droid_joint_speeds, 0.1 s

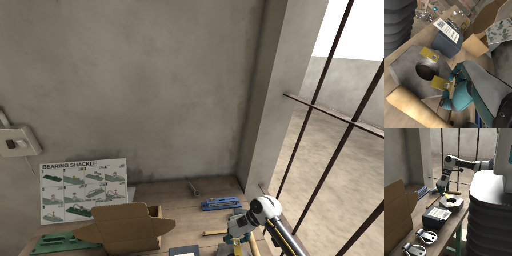R joints 1 33 100 68 -88 -71, 363 -298 66, 0 0 -100, 20 98 0, 15, tips 17 26 107, 18 67 109, 6 44 65, -10 41 58, -22 41 52. Torso joints 458. Base. Camera 78 -30 789, 85 -24 -47, -27 -96 0

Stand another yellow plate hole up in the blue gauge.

[0.16, 0.12, 0.07, 0.17, -0.11, 0.16, 1.00, 0.000, 0.000, 0.000, 0.000, 0.000, 0.000, 0.000, 0.000, 0.000, 0.000, 0.000, 0.000, 0.000, 0.000, 0.000, 0.000, 0.000, 0.000, 0.00]
